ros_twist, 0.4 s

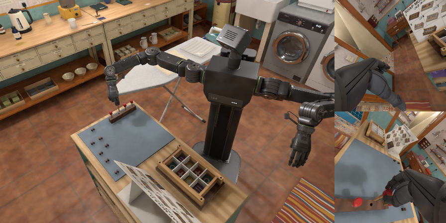R 270 -645 981, 0 0 -100, 83 56 0, 14, tips 13 26 105, 20 52 105, 6 53 105, -8 36 47, -18 35 43. L 418 341 1118, 0 0 -100, -100 0 0, 81, tips 13 10 103, 18 -89 104, 3 -90 105, -11 -90 102, -24 -88 86. Base. Camera 1139 77 1936, -66 -29 -70, -38 93 -2

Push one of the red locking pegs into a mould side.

right_twist: {linear: {x: 0.058, y: 0.220, z: 0.028}, angular: {x: 0.00, y: 0.00, z: 0.02}}
right_gripper: {position: 0.000}
right_thumb: {thumb_x: 0.000, thumb_y: 0.000, thumb_z: 0.000}
right_index: {index_x: 0.000, index_y: 0.000, index_z: 0.000}
right_middle: {middle_x: 0.000, middle_y: 0.000, middle_z: 0.000}
right_ring: {ring_x: 0.000, ring_y: 0.000, ring_z: 0.000}
right_little: {little_x: 0.000, little_y: 0.000, little_z: 0.000}
left_twist: {linear: {x: -0.001, y: 0.001, z: 0.000}, angular: {x: 0.00, y: 0.00, z: 0.00}}
left_gripper: {position: 0.081}
left_thumb: {thumb_x: 0.000, thumb_y: 0.000, thumb_z: 0.000}
left_index: {index_x: 0.000, index_y: 0.000, index_z: 0.000}
left_middle: {middle_x: 0.000, middle_y: 0.000, middle_z: 0.000}
left_ring: {ring_x: 0.000, ring_y: 0.000, ring_z: 0.000}
left_little: {little_x: 0.000, little_y: 0.000, little_z: 0.000}
cmd_vel: {linear: {x: 0.000, y: 0.000}, angular: {z: 0.000}}
